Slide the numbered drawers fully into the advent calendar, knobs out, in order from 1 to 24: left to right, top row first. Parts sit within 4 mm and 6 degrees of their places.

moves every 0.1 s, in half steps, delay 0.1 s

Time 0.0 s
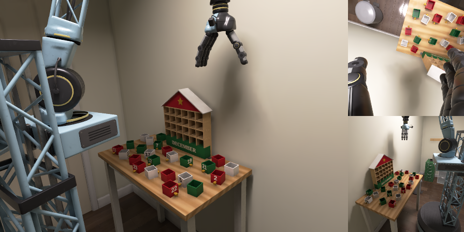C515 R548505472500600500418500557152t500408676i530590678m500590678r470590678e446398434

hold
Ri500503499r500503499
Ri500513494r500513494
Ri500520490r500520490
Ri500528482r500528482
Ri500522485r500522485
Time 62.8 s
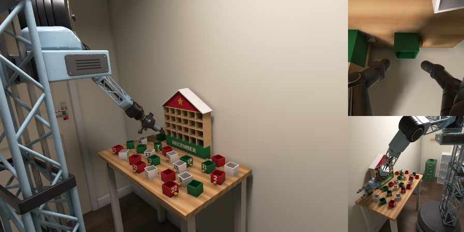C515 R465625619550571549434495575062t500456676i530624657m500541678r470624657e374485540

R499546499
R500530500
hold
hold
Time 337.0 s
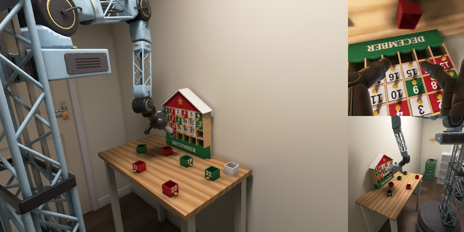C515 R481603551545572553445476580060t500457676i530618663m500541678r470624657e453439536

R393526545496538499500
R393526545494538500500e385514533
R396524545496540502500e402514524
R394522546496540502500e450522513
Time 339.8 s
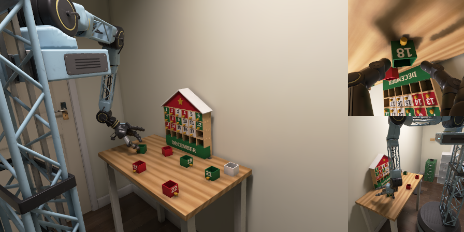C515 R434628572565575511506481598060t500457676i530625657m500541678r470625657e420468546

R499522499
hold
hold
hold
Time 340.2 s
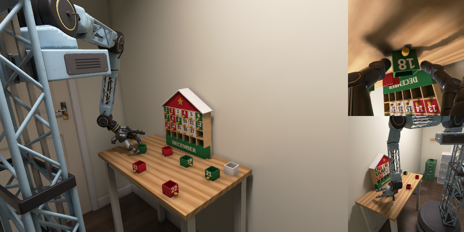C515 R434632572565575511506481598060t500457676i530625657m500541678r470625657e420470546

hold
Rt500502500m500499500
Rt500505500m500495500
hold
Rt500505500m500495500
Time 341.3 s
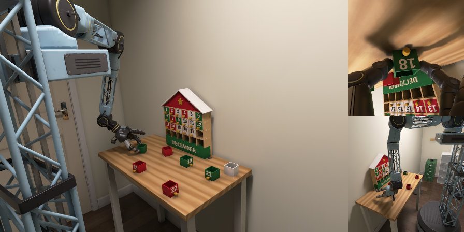C515 R434632572565575511506480598049t500463676i530623659m500535678r470621660e420470546

Ri500496504r500493506
Rt500503500i500495504m500496500r500493505
Ri500497502
R501494499t500504499i500499500m500494499r500498501
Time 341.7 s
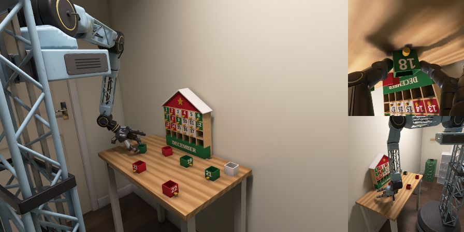C515 R434632572565575511506480598049t500463676i530616665m500535678r470613666e420470546

R501470499t500508498i500502498m500488497r500498501
R500442500t500513497i500502499m500481495r500494504
R503420500i500500499r500492505
R510416493499498499500t500514497i500499501m500481495r500492505
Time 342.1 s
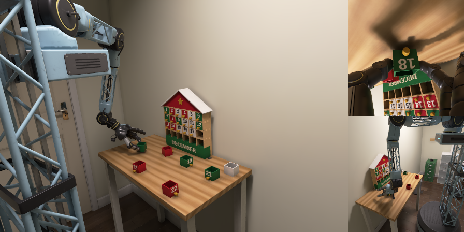C515 R434625572565575511506480598046t500464676i530612668m500533677r470608669e421460546

R536426476499488499500i500497502r500492504
R563444455498476496500i500493505r500493503
R590464439498468493500i500497502r500494503e536452490
R601480430498462493500r500495502e545472490
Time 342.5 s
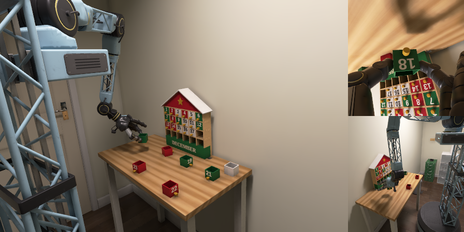C515 R443611566564574519494481598046t500464676i530606671m500533677r470599674e426446544

R608488425498460493500e558488488
R609488424501460493500e565498486
R609488424501460493500e576504483
R609490424501460493500e581514480
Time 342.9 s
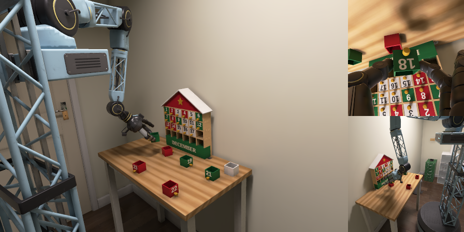C515 R465607551560571536466482592046t500464676i530606672m500533677r470595676e440444542

R610490425503458491500e588522475
R609490426504458493500e592526471
R609490426504458493500e598526465
R609488426504460493500
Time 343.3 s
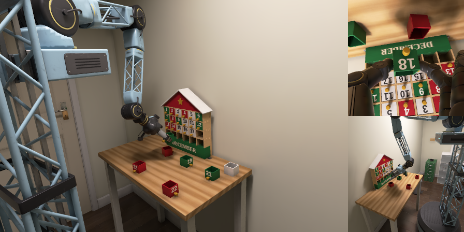C515 R486605537550568553439483578046t500464676i530606672m500533677r470595676e458449536

R609490429505460494500
R604490438504462496500
R592492454504470496500
R581492477504478496500
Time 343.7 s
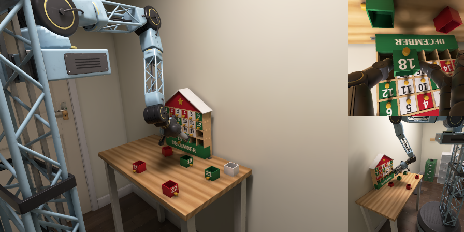C515 R507603523535566567420484558046t500464676i530606672m500533677r470595676e475454527

R562496503503488497500
R545498522
R523500522500500500500
hold
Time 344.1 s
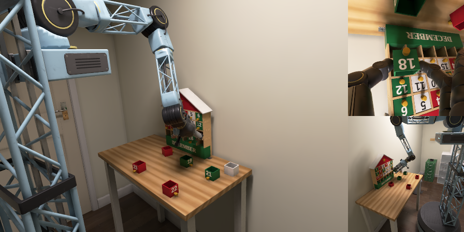C515 R519602524531564570416484551046t500464676i530606672m500533677r470595676e479455525

hold
hold
hold
hold
hold
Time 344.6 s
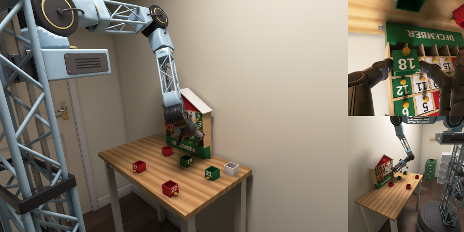C515 R519602525531564570416484552046t500464676i530606672m500533677r470595676e479455525

R499500499
hold
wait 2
R500500503500502497500
R503502506500504494500
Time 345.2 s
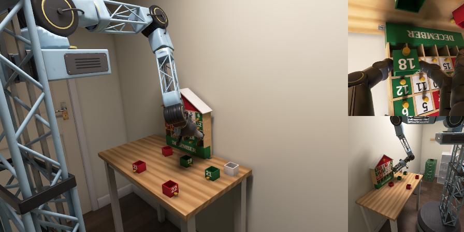C515 R519602525531564570416484552046t500464676i530606672m500533677r470595676e478455525

R506502508498504493500
R509502508
R510502507
R510502504
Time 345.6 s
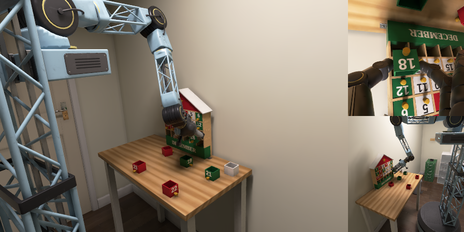C515 R521603526535563569416488554046t500464676i530606672m500533677r470595676e477455526

R510502504499502501500
R509498505495506506500
R506494508492508509500
R503492511490508507500
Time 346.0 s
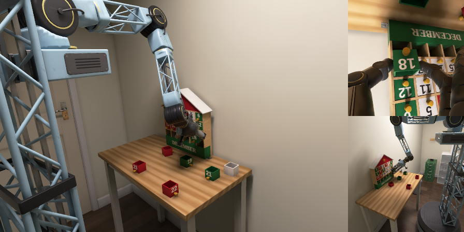C515 R523603527535566567418487556046t500464676i530606672m500533677r470595676e477452526

R505494513490510507500
R506496511493510507500
R507494510495508506500
R507494510496508504500
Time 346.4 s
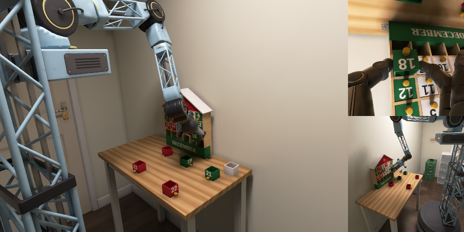C515 R523602529536571561423486562046t500464676i530606672m500533677r470595676e475446526

R506496511497506503500
R506498508499504501500
hold
hold
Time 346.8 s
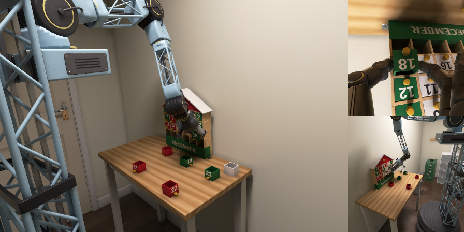C515 R525601531536572558425485565046t500464676i530606672m500533677r470595676e474444527

hold
Rt500510497i500501499m500485496
Rt500504499i500501500m500494499
Rt500499500m500500501
Ri500502499m500501500
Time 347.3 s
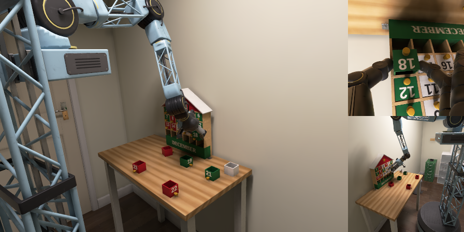C515 R525601531536572558425485565048t500463676i530605672m500534678r470595676e474444527

Rt500499500
Ri500499501m500500499
Rt500497500i500501500m500502500r500502499
Rt500494500i500506496m500506500r500510495
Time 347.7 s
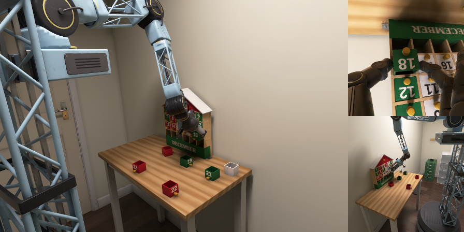C515 R525601531536572558425485565051t500462676i530606672m500535678r470595676e474444527

Ri500510493r500519489
Rt500497500i500510492m500504500r500520488
R499500499i500507494r500514491
R484496488503500506500i500505496r500510493
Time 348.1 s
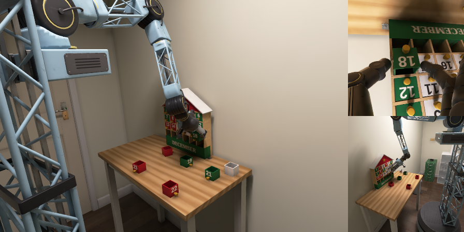C515 R525601531536572558425485565060t500457676i530614666m500540678r470615664e474444527

R471492476507498510500i500507494r500508494
R459488476510498512500r500507494
R454492488509498511500i500505496
R454494514i500505496r500503498
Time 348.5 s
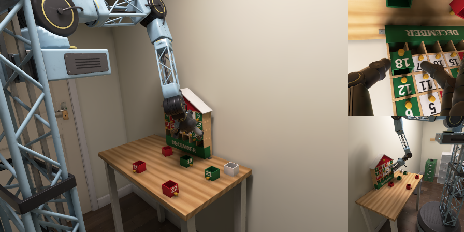C515 R517599527531572563426476563060t500457676i530616664m500540678r470623658e478443524

R460496534503500503500
R483496542i500505496
R506498535i500505495
R522496529i500504496
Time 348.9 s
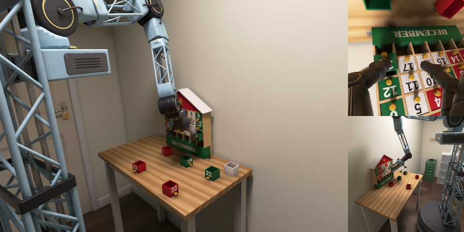C515 R513599534530571564427475563060t500457676i530621660m500540678r470625657e474441526

R526496524i500504496
R528496523
R526496522
R517498513
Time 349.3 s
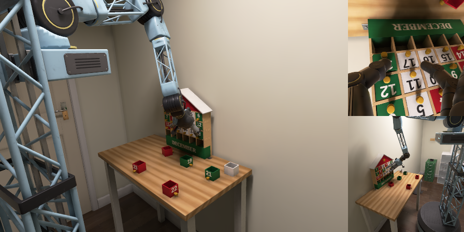C515 R518598539530571564427475563060t500457676i530621660m500540678r470625657e475440525

hold
hold
R483500487
R465500467501494499500t500498500
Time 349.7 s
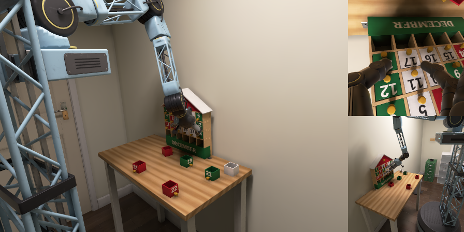C515 R518598539530571563427475563059t500458676i530621660m500540678r470625657e475439525

R458508451499478499500t500499500
R468516446499462499500
R485524451499446499500i500505496
R501528457499434499500
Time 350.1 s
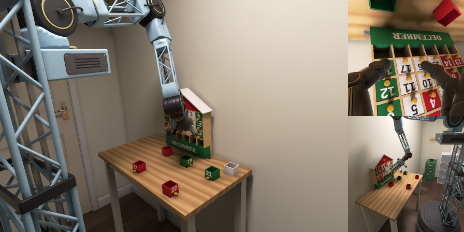C515 R511601529516572568414476545060t500457676i530622660m500541678r470625657e478446524

R510528463497428500500
R511528464496428499500i500501499
R513528466497428497500
R514528467497428497500
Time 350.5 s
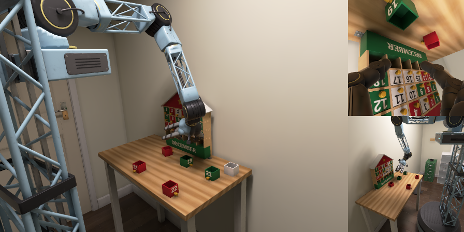C515 R512606522482573566402478498060t500457676i530625656m500541678r470625657e484457521

R513528468497430497500
R512528470497430497500
R510526471500432497500
R510526474500436497500e490562502
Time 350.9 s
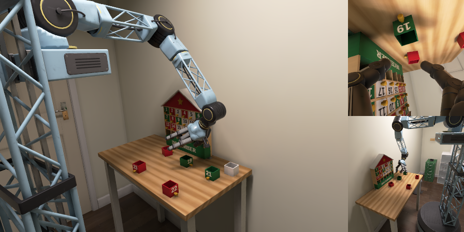C515 R514612515454574549415480451060t500457676i530625657m500541678r470625657e485469520

R508522480500448497500
R504516487499462499500
R503508491499480499500
hold
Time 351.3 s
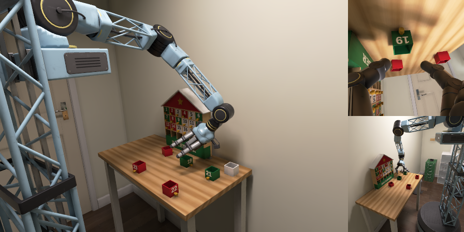C515 R515615511443575533433480429060t500457676i530625657m500541678r470625657e483478520

hold
hold
R489520512500502500500
R481542521500504500500
R481556518
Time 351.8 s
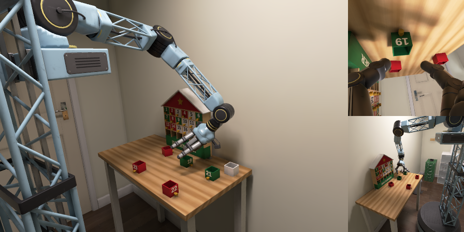C515 R514618513443575534432481429060t500457676i530625657m500541678r470625657e483480521

R492556506
R500554500
R501548499
R499528501501502499500
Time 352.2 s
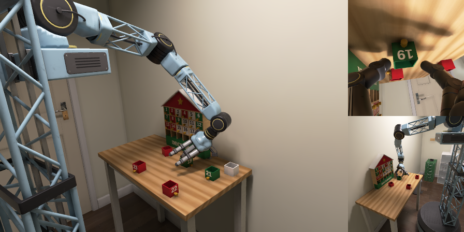C515 R512629514443575534432480430060t500457676i530625657m500541678r470625657e484489518

R499510501
R500500500
hold
hold
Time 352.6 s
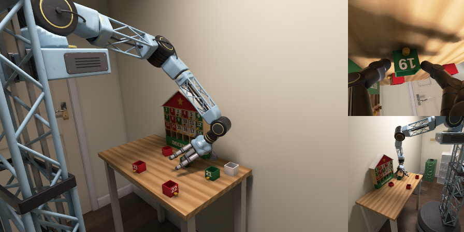C515 R512632514444575535431481430060t500457676i530625657m500541678r470625657e484489518

hold
Rt500503500m500497500
Rt500505500m500495500
hold
Rt500505500m500495500
Rt500505500m500495500
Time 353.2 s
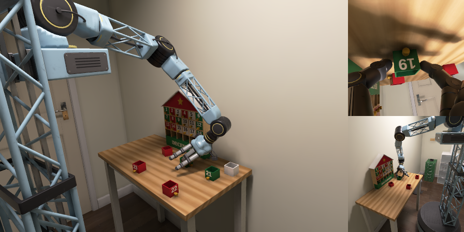C515 R512632514444575535431481430053t500461676i530625657m500537678r470625657e484489518

Rt500505500
Rt500501500i500498502r500499501
Rt500501499i500495504m500496499r500496503
Rt500503499i500494505m500494499r500495505
Ri500494505r500495504
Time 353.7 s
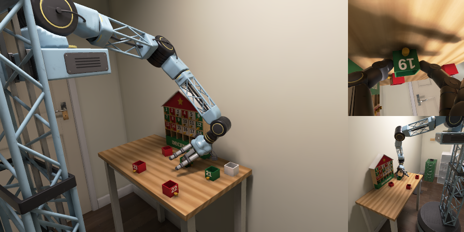C515 R512632514444575535431481430049t500463676i530622659m500534678r470622659e484489518

Ri500493506m500495499r500493506
Ri500493505m500496499
Ri500496503
R500482500t500507499i500500499m500491498r500500499
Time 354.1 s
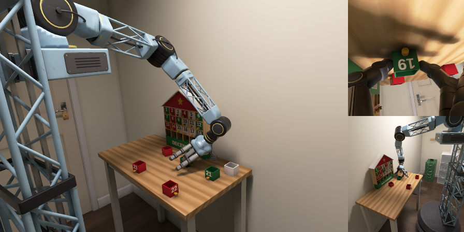C515 R512632514444575535431481430048t500463676i530614666m500534678r470616665e484489518

R500452500t500511498i500496502m500485496r500499500
R497424503t500514497i500493505m500481495r500498502
R493412505500504500500i500492505m500481495r500498501
R475416524501518501500i500492505m500481495r500499501e480422528
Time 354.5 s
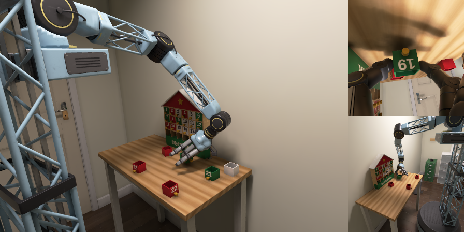C515 R512621515445576535431482430046t500464676i530610669m500533678r470611668e482478522

R450432551504540504500i500492505r500497502e469418531
R422454575506556505500i500492504r500494503
R409472590507568504500r500496502
R409486593509570503500r500497502
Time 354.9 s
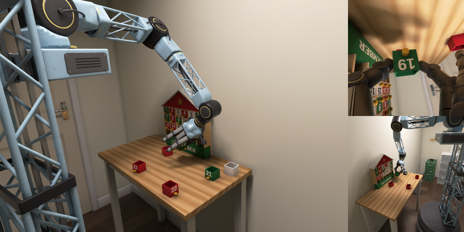C515 R501609527457573553413482454046t500464676i530600674m500533677r470606671e474461528

R416494588509566503500i500496502r500494503e450456527
R423500584508560500500e453464524
R431508580507556498500r500497501e467476515
R438514579507554498500r500497501
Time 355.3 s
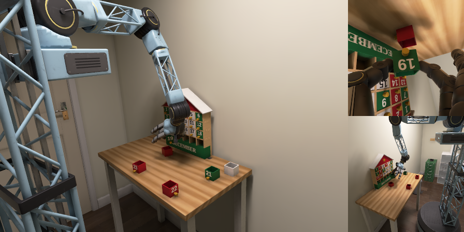C515 R484608545486570570401483497046t500464676i530595676m500533677r470600674e465452533

R443518576506552500500r500496502
R444520579506550497500
R444522579506548497500
R449524578506548497500
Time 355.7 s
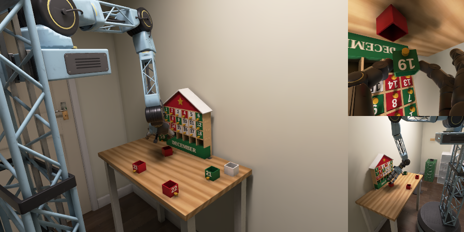C515 R473611561513567573406484532046t500464676i530594677m500533677r470596676e453453538

R462524582504546496500r500498500
R480518577503538497500
R507510561501522499500e480506506
R527502539
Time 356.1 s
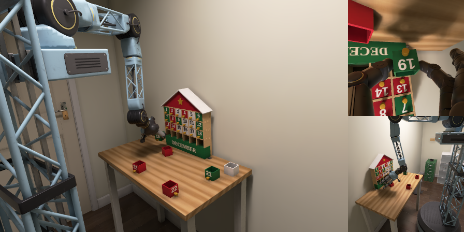C515 R468616576534565568419484556046t500464676i530594677m500533677r470594676e442456542

R525500517
hold
hold
hold
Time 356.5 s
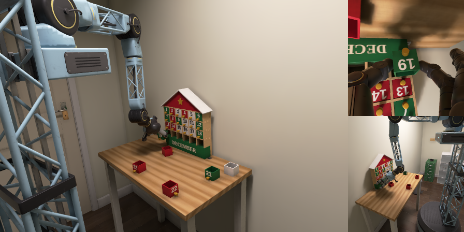C515 R471616580536565567420484558046t500464676i530594677m500533677r470594676e444455542

hold
hold
R501500499
hold
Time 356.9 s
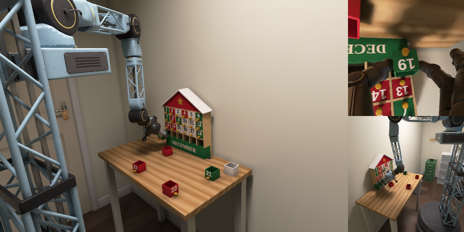C515 R471616580535565567420484557046t500464676i530594677m500533677r470594676e444455542

hold
hold
hold
R503500500500500497500
R506500503
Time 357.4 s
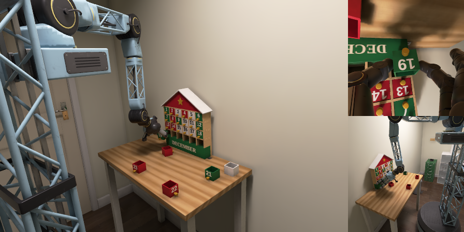C515 R471616580536565567420484557046t500464676i530594677m500533677r470594676e444456542

R509500505501502496500
R512500505501504496500
R512500505
R512500505
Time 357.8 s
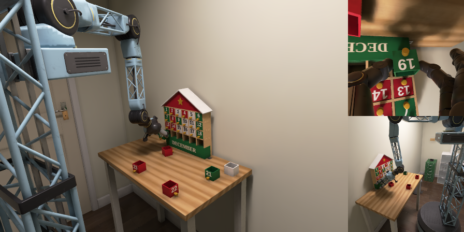C515 R474616581539563567420486559046t500464676i530594677m500533677r470594676e443457542

R510502504
R510504504499500501500
R509500505496502504500
R506494508493506507500
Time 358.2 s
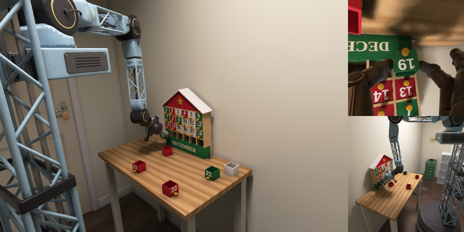C515 R476617582538564567420486559046t500464676i530594677m500533677r470594676e444456542

R505492510492510509500
R506494511490510507500
R506496511490510507500
R506494511493510507500
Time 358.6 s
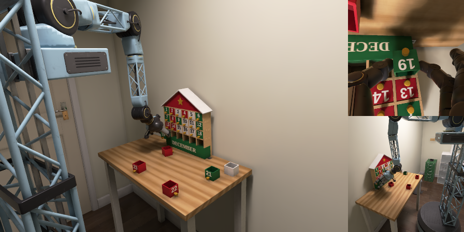C515 R477616584539570561425485564046t500464676i530594677m500533677r470594676e444451541

R507494510496508507500
R506496508497504503500
R507498510499502501500
R507498510500502500500
